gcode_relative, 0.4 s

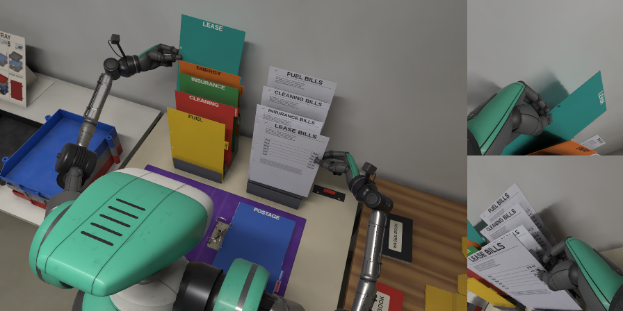R 575 -277 283, 11 94 -33, 99 -13 -3, 0, tips 15 41 124, 25 51 125, 7 52 125, -10 42 56, -20 37 55. L 731 256 404, 12 -99 4, -99 -12 7, 0, tips 15 -42 123, 19 -53 125, 5 -51 124, -10 -40 61, -20 -37 56. Base. Camera -153 -252 1137, 59 20 -78, 35 -94 2

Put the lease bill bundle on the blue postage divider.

T1 G91 G1 X-13.5 Y3.0 Z39.9 A2.4 B4.6 C-0.1 S0.0
T2 G91 G1 X-0.4 Y5.6 Z79.9 A-5.6 B-3.0 C0.5 S0.0
